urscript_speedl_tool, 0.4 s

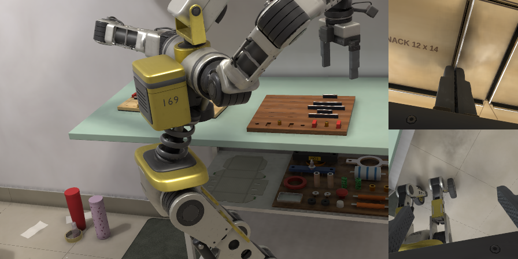R 313 484 1355, 0 100 0, 36 0 -93, 110. L -159 766 2087, 0 100 1, 89 0 -45, 1. Base. Camera 811, -5 41 91, 99 12 0

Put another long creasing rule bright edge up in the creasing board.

speedl(in_tool([0.000, 0.000, 0.000, 0.00, 0.00, 0.00]), a=5) # right
rq_move(0) # right
speedl(in_tool([-0.001, -0.001, 0.032, 0.00, 0.00, 0.00]), a=5) # left
rq_move(255) # left
set_base([0.000, 0.000, 0.000])
